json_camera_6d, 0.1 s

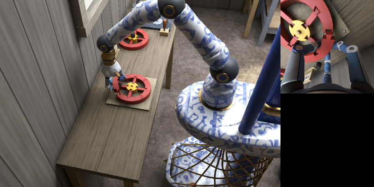R -126 -41 1363, 7 66 75, -99 11 -1, 29, tips 0 -27 147, 18 11 145, -16 10 145. Base. Camera 1047, -2 -67 -74
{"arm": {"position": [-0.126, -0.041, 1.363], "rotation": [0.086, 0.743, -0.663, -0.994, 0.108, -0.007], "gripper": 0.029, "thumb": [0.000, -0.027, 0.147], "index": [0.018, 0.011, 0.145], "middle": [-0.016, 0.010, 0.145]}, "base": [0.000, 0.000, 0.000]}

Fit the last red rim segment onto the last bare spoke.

{"arm": {"position": [-0.125, -0.037, 1.367], "rotation": [0.121, 0.749, -0.651, -0.990, 0.139, -0.023], "gripper": 0.013, "thumb": [0.000, -0.015, 0.143], "index": [0.015, 0.003, 0.143], "middle": [-0.015, 0.003, 0.143]}, "base": [0.000, 0.000, 0.000]}
